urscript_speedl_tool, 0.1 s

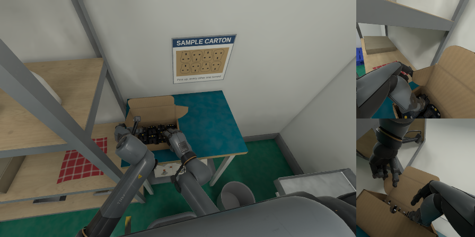R -52 603 351, -50 57 65, -20 -81 56, 6, tips 17 30 124, 25 61 125, 6 44 75, -13 40 67. L -194 571 372, 26 70 66, 96 -14 -23, 33, tips 17 -16 123, 27 -87 125, 6 -44 75, -13 -40 67. Base. Head -12 53. Camera 1497, 0 80 60, 100 0 0

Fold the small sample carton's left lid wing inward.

speedl(in_tool([0.000, 0.000, 0.000, 0.00, 0.00, 0.00]), a=5) # right
rq_move(200) # right
set_thumb([0.000, 0.000, 0.000]) # right
set_index([0.000, 0.000, 0.000]) # right
set_middle([0.000, 0.000, 0.000]) # right
set_ring([0.000, 0.000, 0.000]) # right
speedl(in_tool([0.021, 0.064, 0.021, -0.13, 0.06, 0.11]), a=5) # left
rq_move(181) # left
set_thumb([0.000, 0.000, 0.000]) # left
set_index([-0.001, 0.021, -0.005]) # left
set_middle([0.000, 0.000, 0.000]) # left
set_ring([0.000, 0.000, 0.000]) # left
set_base([0.000, 0.000, 0.00])
set_head([0.00, 0.00])
